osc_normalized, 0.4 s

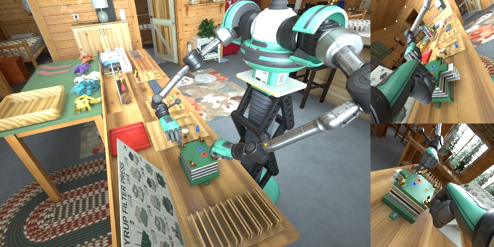R 489 10 114, -2 34 -94, -8 94 34, 0, tips 21 44 80, 17 47 124, 6 43 75, -10 40 66, -22 39 60. L 376 169 112, 9 -34 -94, -26 90 -35, 0, tips 21 -44 80, 18 -53 126, 7 -44 74, -10 -40 66, -22 -38 60. Base. Camera 735 661 719, -33 -74 -58, -90 44 -5

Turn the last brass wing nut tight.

[-0.068, -0.008, -0.007, -0.002, 0.001, -0.399, 1.00, 0.000, 0.000, 0.000, 0.000, 0.000, 0.000, 0.000, 0.000, 0.000, 0.000, 0.000, 0.000, 0.000, 0.000, 0.000, 0.072, 0.011, -0.001, 0.004, -0.004, -0.502, 1.00, 0.000, 0.000, 0.000, 0.000, 0.013, -0.005, 0.000, 0.000, 0.000, 0.000, 0.000, 0.000, 0.000, 0.000, 0.000, 0.000, 0.000, 0.000]
